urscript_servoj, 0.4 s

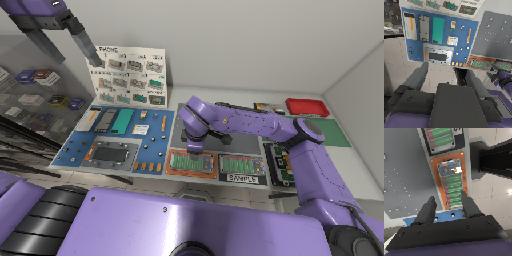R joints 75 16 108 122 30 140 139, 308 18 933, 0 0 -100, -100 0 0, 60. L joints 170 55 41 95 5 -143 84, 406 346 1199, 0 0 -100, 0 -100 0, 94. Torso joints 682. Base. Head 7 58. Camera 119 8 1384, 53 7 -85, 12 -99 0
servoj([1.3115, 0.2738, 1.8877, 2.1231, 0.5289, 2.4513, 2.4190]) # right
rq_move(92) # right
servoj([2.9630, 0.9570, 0.7157, 1.6537, 0.0950, -2.4878, 1.4685]) # left
rq_move(0) # left
set_torso([0.682])
set_base([0.000, 0.000, 0.0000])
set_head([0.1238, 1.0111])

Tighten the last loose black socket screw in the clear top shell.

servoj([1.3091, 0.2979, 1.8892, 2.1433, 0.5339, 2.4556, 2.4140]) # right
servoj([2.9630, 0.9560, 0.7159, 1.6540, 0.0949, -2.4877, 1.4689]) # left
set_base([0.000, 0.000, 0.0004])
